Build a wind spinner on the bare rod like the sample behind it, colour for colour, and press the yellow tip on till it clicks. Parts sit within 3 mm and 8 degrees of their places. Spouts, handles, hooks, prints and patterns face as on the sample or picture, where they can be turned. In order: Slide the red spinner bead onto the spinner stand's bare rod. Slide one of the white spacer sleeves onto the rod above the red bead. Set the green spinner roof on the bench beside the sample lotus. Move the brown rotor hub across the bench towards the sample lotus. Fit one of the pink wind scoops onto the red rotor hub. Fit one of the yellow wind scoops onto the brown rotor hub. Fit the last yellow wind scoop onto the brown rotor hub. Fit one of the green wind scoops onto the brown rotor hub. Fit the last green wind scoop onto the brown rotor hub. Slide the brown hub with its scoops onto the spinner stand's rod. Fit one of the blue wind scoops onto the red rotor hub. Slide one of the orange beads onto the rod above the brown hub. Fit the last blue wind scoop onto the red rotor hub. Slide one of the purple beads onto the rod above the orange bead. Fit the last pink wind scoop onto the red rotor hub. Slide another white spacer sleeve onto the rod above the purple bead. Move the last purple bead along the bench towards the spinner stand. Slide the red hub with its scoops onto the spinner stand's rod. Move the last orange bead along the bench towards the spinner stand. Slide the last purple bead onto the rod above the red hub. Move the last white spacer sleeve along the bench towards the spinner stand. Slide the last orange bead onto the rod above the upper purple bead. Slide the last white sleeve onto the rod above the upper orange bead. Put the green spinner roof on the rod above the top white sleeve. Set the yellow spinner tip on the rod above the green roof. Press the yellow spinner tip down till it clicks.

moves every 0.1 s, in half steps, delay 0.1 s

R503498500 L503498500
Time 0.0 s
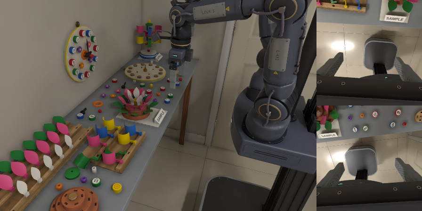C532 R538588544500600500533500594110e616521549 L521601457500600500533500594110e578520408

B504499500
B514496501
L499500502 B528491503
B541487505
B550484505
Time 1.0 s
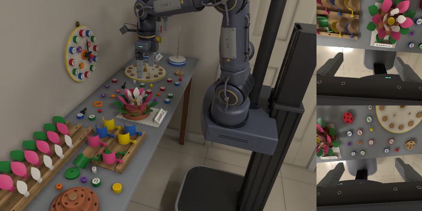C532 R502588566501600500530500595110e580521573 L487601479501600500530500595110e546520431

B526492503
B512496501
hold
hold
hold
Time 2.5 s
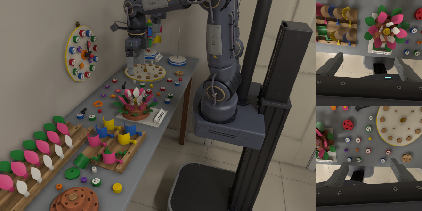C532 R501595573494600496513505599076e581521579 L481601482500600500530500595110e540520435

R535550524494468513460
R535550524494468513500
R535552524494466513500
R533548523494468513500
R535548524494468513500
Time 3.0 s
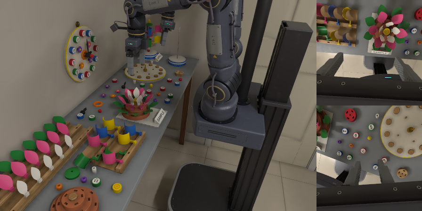C532 R510610580484598487481510598036e591521581 L481601482500600500530500595110e540520435

R538550524495466512500
R536550522495466512500
R535550524494466513500
R535550524494466513500
R536550522494466513500
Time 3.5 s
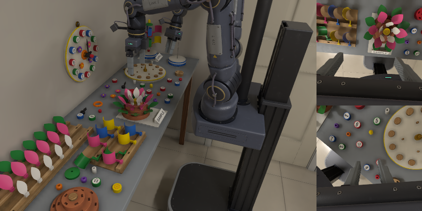C532 R519624587479594475450512586036e592521583 L481601482500600500530500595110e540520435

R536550522494466513500
R536550522495466512500
R538550524495466512500
R538550524494466513500
R539550522494466513500
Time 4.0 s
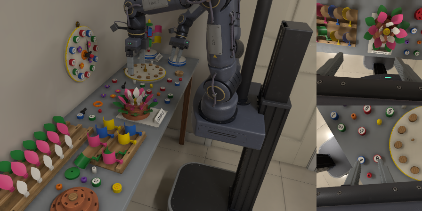C532 R529638593478590462425509565036e586526591 L481601482500600500530500595110e540520435

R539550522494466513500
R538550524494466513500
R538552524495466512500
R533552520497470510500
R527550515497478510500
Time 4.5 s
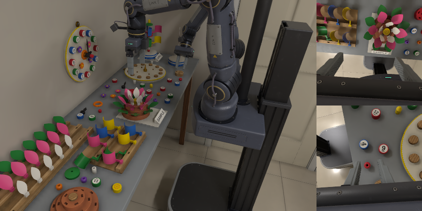C532 R539653600481585450408502539036e582535604 L481601482500600500530500595110e540520435

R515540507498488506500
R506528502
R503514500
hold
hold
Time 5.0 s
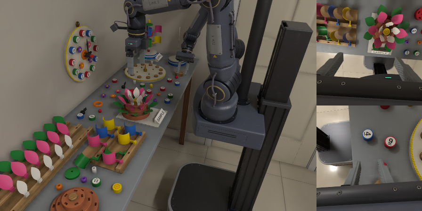C532 R541660601481584448406500534036e580541610 L481601482500600500530500595110e540520435

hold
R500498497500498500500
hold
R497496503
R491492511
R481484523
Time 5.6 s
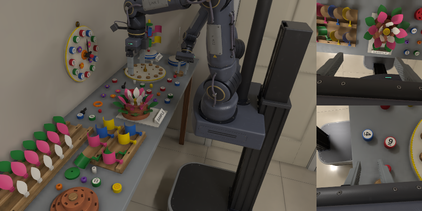C532 R540659602482584448406500533036e579541610 L482601482500600500530500595110e540520435

R473482532
R472492534
R474502531
R485510518
R495514506503500500500
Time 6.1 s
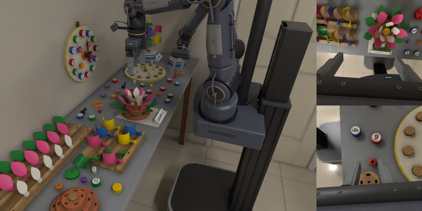C532 R533658610482584448406500533036e576544612 L481601482500600500530500595110e540520435

hold
R503502497500500500500
hold
hold
hold
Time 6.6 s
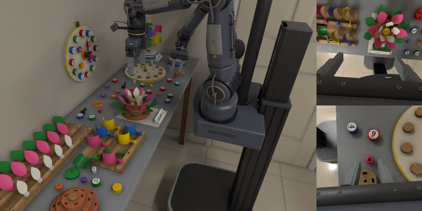C532 R533660610482584449406500533036e576545612 L482601482500600500530500595110e540520435

hold
R501496498
R503496497
hold
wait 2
R500506494
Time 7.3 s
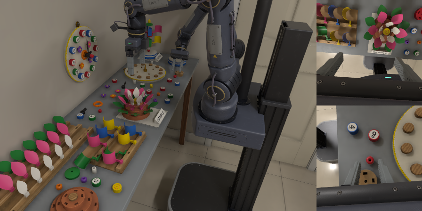C532 R533659610482584449406500533036e576544612 L481601482500600500530500595110e540520435

R496516489
R494522485
R496524483
R496520486
R499516489
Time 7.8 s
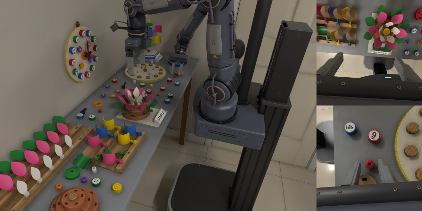C532 R532665607482584449406500533036e574548614 L481601482500600500530500595110e540520435

R501508493
hold
hold
R501498498500500500464
hold
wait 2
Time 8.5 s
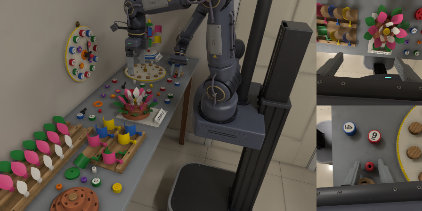C532 R531666606482584449406500533029e573548615 L481601482500600500530500595110e540520435

hold
hold
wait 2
R501488498
R501474498
R501450498
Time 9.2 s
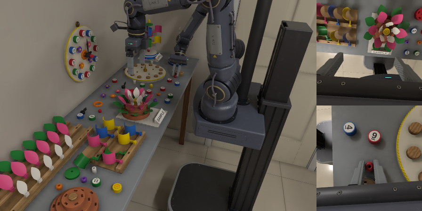C532 R532665606482584449406500533018e574547613 L481601482500600500530500595110e540520435

R501430498
R501410498
R500398500500502500500
R502394507500506500500
R503396515499508502500
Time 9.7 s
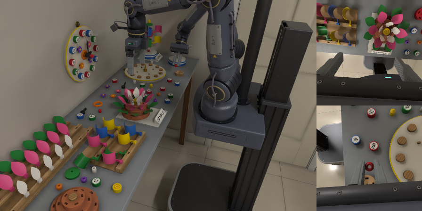C532 R531643607482584449406500534018e583533601 L482601482500600500530500595110e540520435

R502398528499514502500
R503406539498522499500
R505416554500528500500
R505434562499532502500
R506450565499534502500
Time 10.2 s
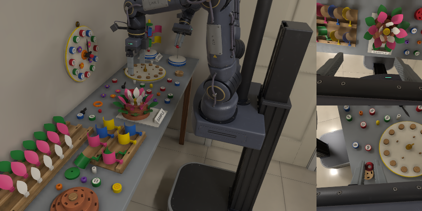C532 R532617618472584454414500552018e591526592 L481601482500600500530500595110e540520435

R507462566500534500500
R507468566500534500500
R506470568500536500500
R507472566500536500500
R507470569500536500500
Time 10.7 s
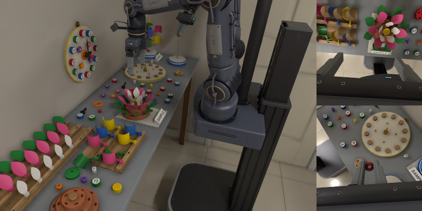C532 R534607637458584465436500577018e591527593 L481601482500600500530500595110e540520435

R507470569500536500500
R507472566502534501500
R510470566503534500500
R510470566500534500500
R508474559500530500500
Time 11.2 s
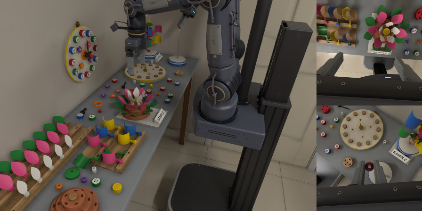C532 R536599656449584481465500594018e591529596 L482601482500600500530500595110e540520435

R507484548500526500500
R505496531502518501500
R502510513502508501500
R502510501
hold
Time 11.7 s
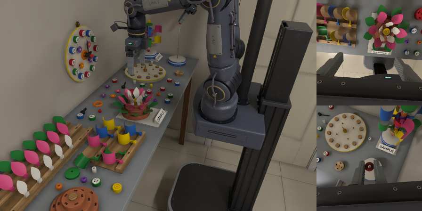C532 R537598666446584490482500598018e590530598 L482601482500600500530500595110e540520435

hold
hold
R501506496
R501514496
R503518497
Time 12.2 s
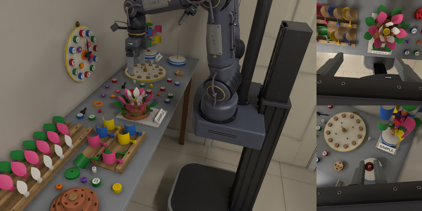C532 R537600665446584490481500598018e590530599 L482601482500600500530500595110e540520435

R503518497
R503522497
R501530498
R501548498
R501564498
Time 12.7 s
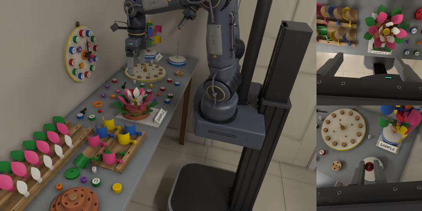C532 R537609665446584490482500598018e589532601 L482601482500600500530500595110e540520435

R501576498
R501582498
R503582497
R503586497501500498500
R501584498
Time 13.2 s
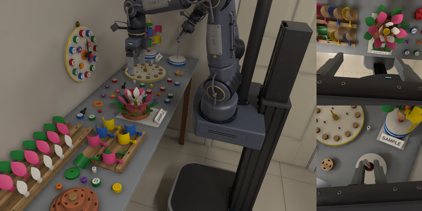C532 R537632665447584490481500598018e587539609 L482601482500600500530500595110e540520435

R501582498e483536533
R501578498
R501566498
R503548497
R503534497
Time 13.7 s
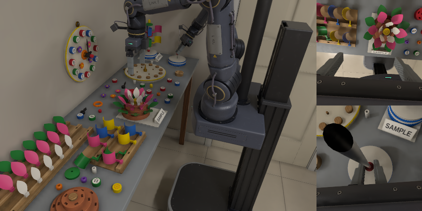C532 R537652665447584490481500598018e584548617 L482601482500600500530500595110e540520435

R501522498
R501514498500500500510
R501506498500500500507
hold
hold
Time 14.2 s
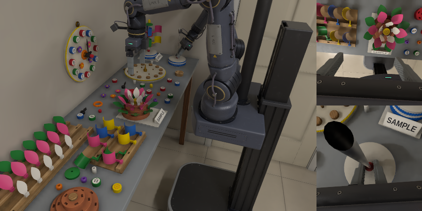C532 R537656665447584490481500598020e583551618 L482601482500600500530500595110e540520435

hold
hold
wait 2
R507490498 L496506489500496500460
R514478499 L488514477500492503460
R529460503 L477526459499486504460
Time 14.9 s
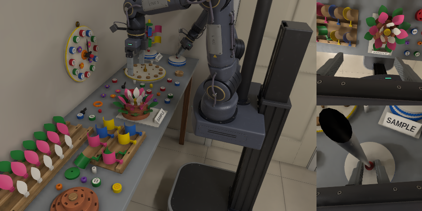C532 R538654665447584490481500598025e584549618 L480602480500600500527500596110e540520435

R540444505 L467536443499480504500
R529420503 L456548429499476507468
R508402499 L452554420499472510500
R501392498 L450558416498470509500
R501392498 L449556418498470509500
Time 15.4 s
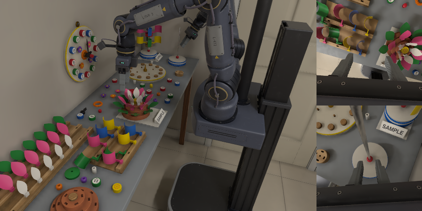C532 R544632666447584490482500598025e588538609 L468616461494600498503503600068e536521435

R501392498 L449556418498470509500
R500392497 L450556416498470509500
R497394497500502500500 L450554419498470509500
R491394495500506500500 L449554418499470510500
R480396493499514502500 L450556416499470510500
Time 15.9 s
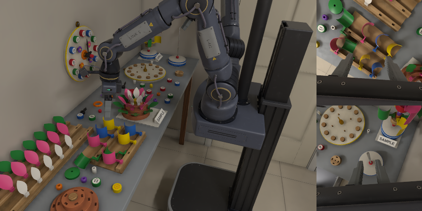C532 R543602666447584491484500599025e591530598 L453632439487599493474503597068e523527435

R467404490499520502506 L452556418498470509500
R457424490500526500500 L450556419498470509500
R448448487500532500500 L449554418497470510500
R443470486502536501500 L450556416497470510500
R445486485502536501500 L452554420498472509500
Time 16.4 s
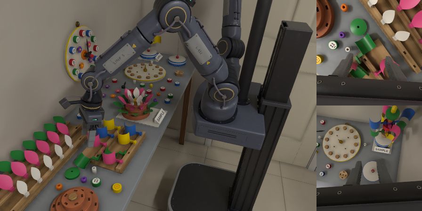C532 R530585663447584506511500599031e593524589 L439648416482598487447502585068e507538433

R446494486499534502500 L460554432499476507500
R448498487499534502500 L470550449499482507500
R447500489500536500500 L483542470499488504500
R448498487500536500500 L495528490
R446500486500536500500 L500514500
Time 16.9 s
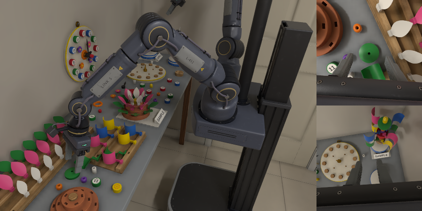C532 R514584660451584523543500590031e592523586 L432661404481597483435500576068e498550431

R448506487502536501500
R448518487500536503500
R449536486499534502500
R455562488500532500500
R464584490500526500500
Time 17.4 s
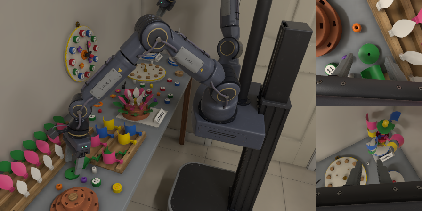C532 R499593657461584538570499572031e582524587 L432661404480597483435500576068e498550431

R478598492499518502500
R488604495499510502500
R497604497500504500500
R503606500
R503604500
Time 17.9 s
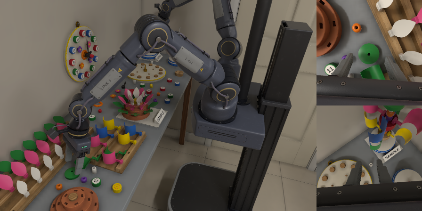C532 R496621655465584541576500565031e569529591 L432661404480597483435500576068e498550431

R503604500
R503606500
R503602500
R503592500
R503574500
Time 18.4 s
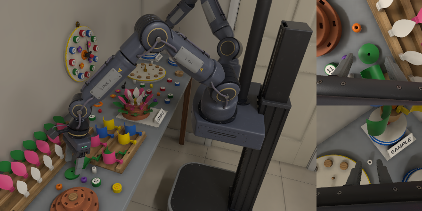C532 R496649656465584541576500565031e554540596 L432661404481597483435500576068e498550431

R503554500
R503532500
R501512498
hold
hold
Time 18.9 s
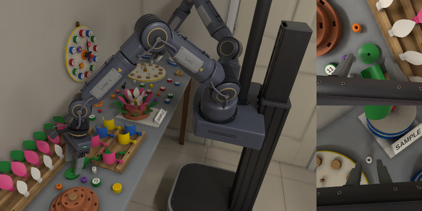C532 R496658655465584541576500565031e549545598 L432661404480597483435500576068e498550431

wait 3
R502498501 L503496500
hold
hold
R503500500
hold
R502500501
R497508503
R493518505
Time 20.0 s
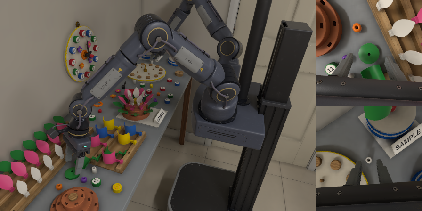C532 R496658656465584541576500565031e549546598 L432661404481597483435500576068e498550431

R491526508
R491526511
R493522512
R495516509
R497508503
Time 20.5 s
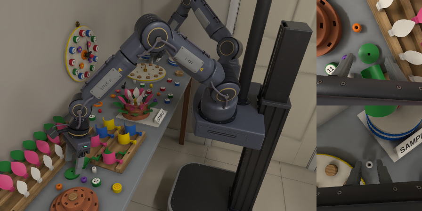C532 R493665659465584541576500565031e545552601 L432661404481597483435500576068e498550431

hold
hold
R503498500502502501469
hold
hold
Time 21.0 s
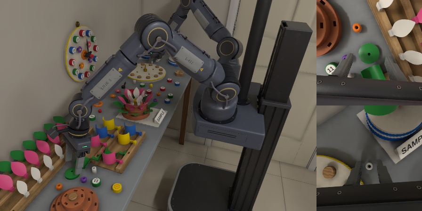C532 R493666659465584542576500565031e544552601 L432661404480597483435500576068e498550431

hold
hold
hold
hold
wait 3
R500486500
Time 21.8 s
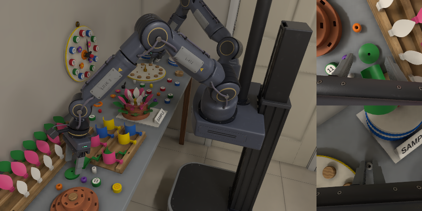C532 R493666659465584542576500565013e544552601 L432661404481597483435500576068e498550431

R500472500
R503450500
R503428500
R503406500
R504396498500498500500
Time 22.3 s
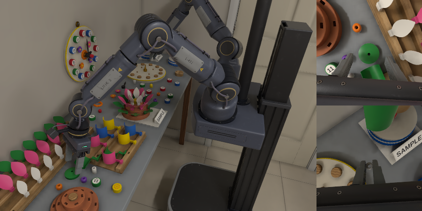C532 R493653659465584542576500565013e552542598 L432661404481597483435500576068e498550431

R510394501500496500500
R519394503498494499500
R532398506500490500500
R546406507500486500500
R559414511500480500500
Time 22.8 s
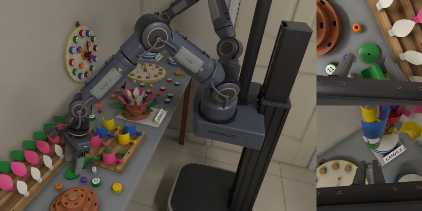C532 R498624660462584540572500569013e573530595 L432661404481597483435500576068e498550431

R572422514500476500500
R583434513500472500500
R588442514500470500500
R592446515500468500500
R592448515500468500500
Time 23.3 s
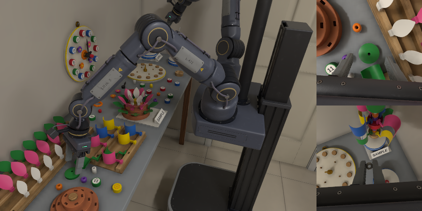C532 R519605663454584529553500585013e594525590 L432661404481597483435500576068e498550431

R579456512500472500500
R568466510500476500500
R546488507500484500500
R523508504
R510512501501498498500
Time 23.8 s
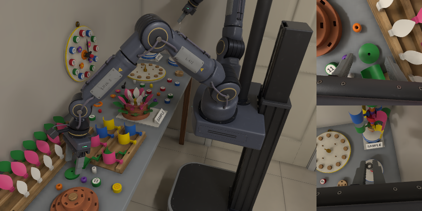C532 R536597666448584519534500594013e598524587 L432661404480597483435500576068e498550431

hold
hold
hold
R502506501
R502516501499500502500
R503520500
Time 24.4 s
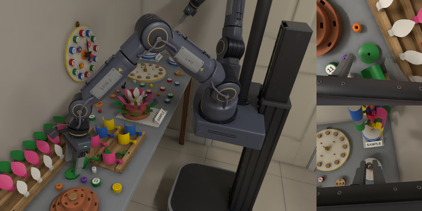C532 R537599666449584519533499594013e598524588 L432661404480597483435500576068e498550431

R503522497
R501528498
R500538500
R503558500
R503574500
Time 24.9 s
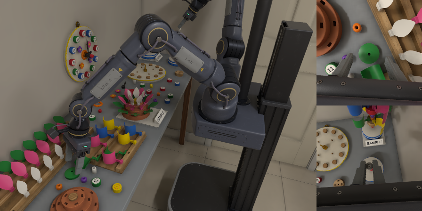C532 R537608666448584518533500594013e597526592 L432661404480597483435500576068e498550431

R503588500
R503588500
R503590500
R503590500
R503584500
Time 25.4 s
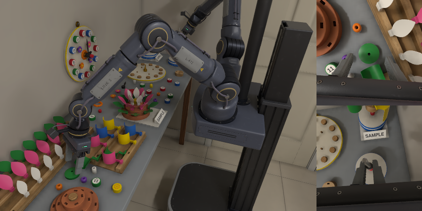C532 R537633666448584518533500594013e595534603 L432661404481597483435500576068e498550431

R503578500
R503560500
R503538500
R503524500
R501518498500500500510
